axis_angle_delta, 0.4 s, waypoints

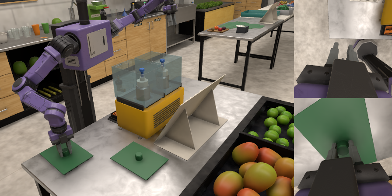R 308 -595 21, 0 0 -100, -52 -85 0, 31. L 474 428 427, 27 -12 -96, -40 -92 0, 26. Base. Camera 1039 -1212 718, -39 80 -45, 91 42 -4

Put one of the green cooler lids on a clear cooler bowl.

right position: 0.2 0.4 2.0; gripper: 0.0
left position: 0.0 0.0 0.0
base: 0.0 0.0 0.0
